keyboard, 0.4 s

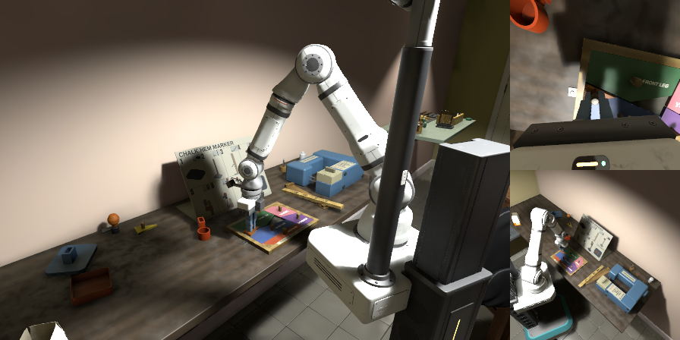R -9 579 954, 0 100 0, 47 0 88, 13. Base. Camera 618, 0 36 93, 100 -1 0

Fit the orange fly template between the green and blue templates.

> f7 x4
